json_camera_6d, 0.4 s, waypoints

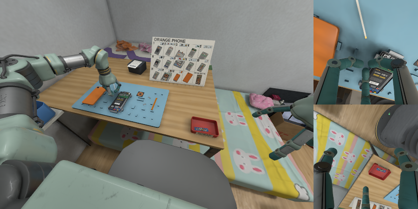R 377 95 320, 0 66 75, -97 -19 17, 142, tips 0 -82 147, 71 41 147, -71 41 147. L -283 -73 683, 0 67 74, 77 -47 43, 12, tips 0 14 133, 12 -7 132, -12 -7 132. Base. Camera 500, 0 -66 -75
{"right": {"position": [0.377, 0.095, 0.320], "rotation": [-0.261, 0.721, -0.641, -0.965, -0.195, 0.174], "gripper": 0.142, "thumb": [0.000, -0.082, 0.147], "index": [0.071, 0.041, 0.147], "middle": [-0.071, 0.041, 0.147]}, "left": {"position": [-0.283, -0.073, 0.683], "rotation": [-0.636, -0.573, 0.517, 0.771, -0.472, 0.427], "gripper": 0.012, "thumb": [0.000, 0.014, 0.133], "index": [0.012, -0.007, 0.132], "middle": [-0.012, -0.007, 0.132]}, "base": [0.000, 0.000, 0.000]}

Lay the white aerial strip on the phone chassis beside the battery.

{"right": {"position": [0.377, 0.095, 0.320], "rotation": [-0.261, 0.721, -0.642, -0.965, -0.195, 0.174], "gripper": 0.142, "thumb": [0.000, -0.082, 0.147], "index": [0.071, 0.041, 0.147], "middle": [-0.071, 0.041, 0.147]}, "left": {"position": [-0.293, -0.112, 0.727], "rotation": [-0.801, -0.450, 0.394, 0.598, -0.596, 0.535], "gripper": 0.012, "thumb": [0.000, 0.014, 0.133], "index": [0.012, -0.007, 0.132], "middle": [-0.012, -0.007, 0.132]}, "base": [0.000, 0.000, 0.000]}
